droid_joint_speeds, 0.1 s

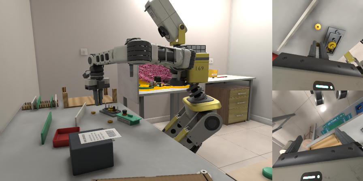R joints 100 52 -76 130 -71 103 -99, 309 -171 915, 0 0 -100, 0 100 0, 110. L joints 99 46 -101 96 -84 84 -1, 469 212 809, 0 -1 -100, -78 -63 1, 10. Torso joints 260. Base. Camera 284 1124 1022, 0 -99 -17, -100 1 -2

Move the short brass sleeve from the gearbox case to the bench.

[0.00, -0.01, 0.00, 0.01, 0.00, 0.00, 0.01, 0.00, -0.26, -0.01, -0.08, -0.08, -0.19, -0.25, -0.04, 0.94, 0.000, 0.000, 0.000, 0.00]
